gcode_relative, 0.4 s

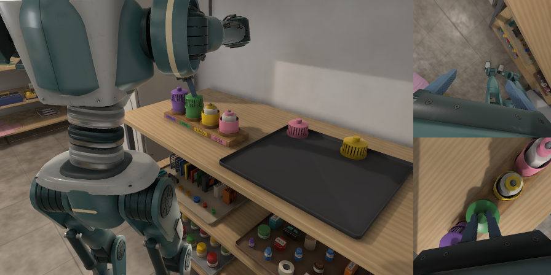R 529 -131 144, 8 -28 -96, -96 -28 0, 21. L 302 284 257, 0 0 -100, 0 -100 0, 110. Base. Camera -576 -379 502, 88 16 -45, 16 -99 -2

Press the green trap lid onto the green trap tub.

T1 G91 G1 X-0.6 Y0.0 Z-0.3 A0.0 B0.0 C0.0 S35.7
